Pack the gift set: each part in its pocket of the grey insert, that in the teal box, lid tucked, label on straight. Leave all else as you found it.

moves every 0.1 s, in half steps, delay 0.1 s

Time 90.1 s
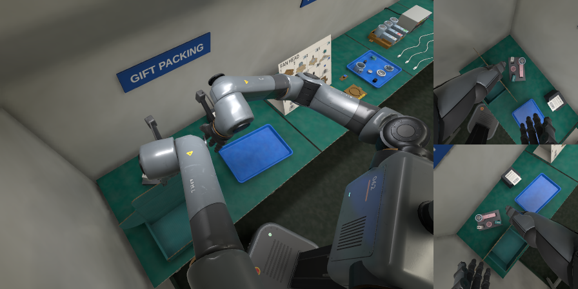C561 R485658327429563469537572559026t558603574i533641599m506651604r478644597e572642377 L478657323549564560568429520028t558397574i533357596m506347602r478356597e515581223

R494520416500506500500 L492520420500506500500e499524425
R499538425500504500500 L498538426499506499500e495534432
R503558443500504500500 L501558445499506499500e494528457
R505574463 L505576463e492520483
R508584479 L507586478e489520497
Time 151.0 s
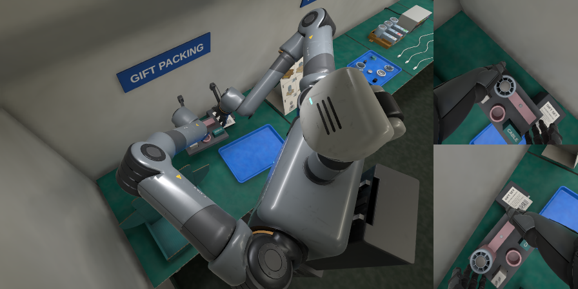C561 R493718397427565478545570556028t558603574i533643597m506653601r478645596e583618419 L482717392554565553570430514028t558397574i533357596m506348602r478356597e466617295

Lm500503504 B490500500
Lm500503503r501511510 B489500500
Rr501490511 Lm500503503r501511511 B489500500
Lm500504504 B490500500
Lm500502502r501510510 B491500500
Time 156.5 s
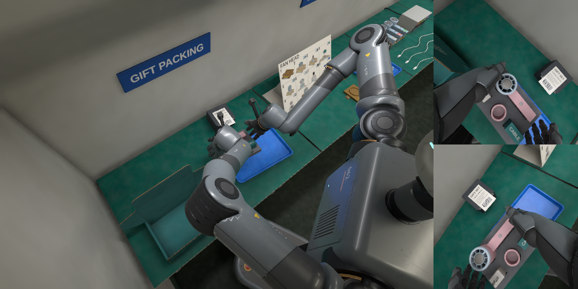C561 R529718379427565478545570556028t558603574i533643597m506653602r478644597e619618401 L519717374554565553570430513029t558397574i533357596m506346601r478355597e502617277

B493500500
Lr502514513 B491500500
Lm500501500 B490500500
Rm500498502 Lr502514513 B490500500
B490500500
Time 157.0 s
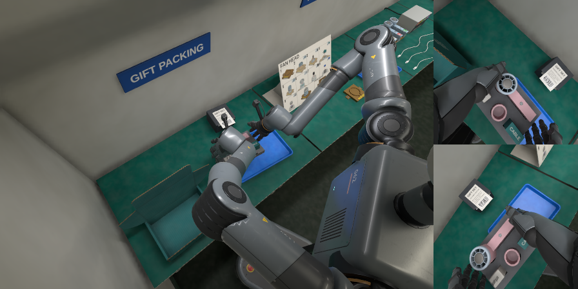C561 R533718377427565478545570556028t558603574i533643597m506653602r478644597e623618399 L523717372554565553570430513029t558397574i533357596m506347601r478356597e506617275

Lm500502502 B490500499
Lm500500501 B490500499
Lm500502502 B490500500
Lm500501502r502513512 B491500500
Lm500500501r502513512 B491500500
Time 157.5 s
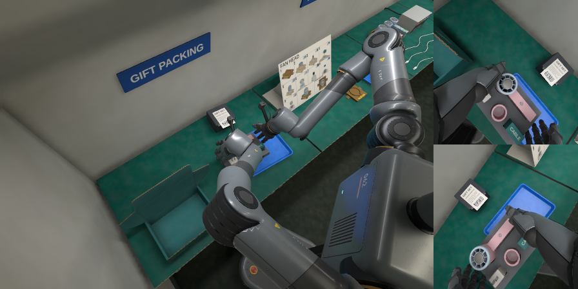C561 R538718375427565478545570556028t558603574i533643597m506653601r478644597e628618396 L528717369554565553570430513028t558397574i533357596m506347601r478356597e511617273

Lm500501501r502513512 B492500500
Lm500501500r502513512 B493500500
Lm500499499r502513512 B495500500
Lm500500501r502513512 B496500500
Rr501489511 Lm500501501r502513512 B497500500
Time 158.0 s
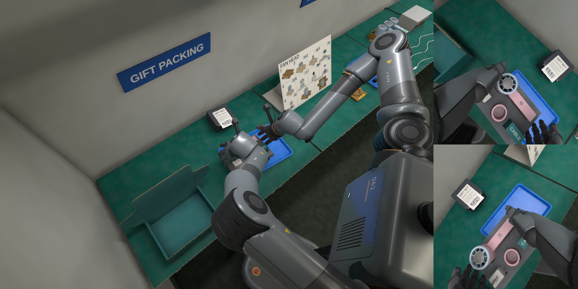C561 R542718373427565478545570556028t558603574i533643597m506653601r478644597e632617394 L531717367554565553571430513029t558397574i533357596m506347601r478356597e514617271

Lm500501500
Lm500501500r502513512
Lm500499499
Rm500497503 Lm500499498
hold
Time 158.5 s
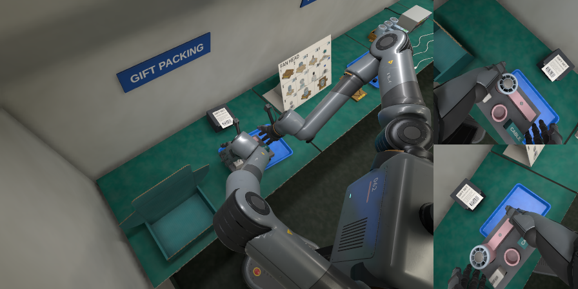C561 R542718372427565478545570555028t558603574i533643597m506653601r478645596e632617394 L532717367554565553570430513028t558397574i533357596m506348603r478356597e515617271

Lm500499498
Rr502488511 Lr502512512
Lm500499497
Lm500499497
Lm500499497
Lm500499496
R488498478r502488512 L510502493m500498495r502512511
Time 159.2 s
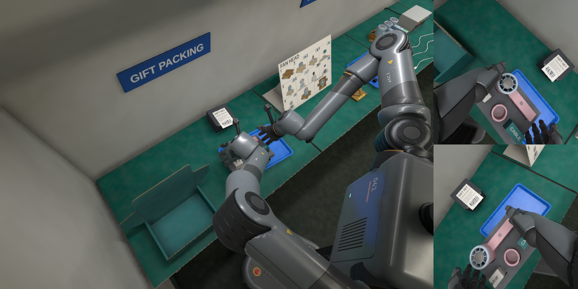C561 R542718373427565478545570555028t558603574i533643597m506653601r478644597e632617394 L532717367554565553570430513028t558397574i533357596m506347602r478356597e515617271

R485504457498504507500 L507508475503504494500m500497494
R480510440498508507500 L503512456503506494500m500500501
R476512430497508506500 L500516446503508494500m500502504r502513512
R475512428497506506500 L499516442503508494500m500503504r502513513
R475510428497506506500 L499512442503506494500r502514513e470506449
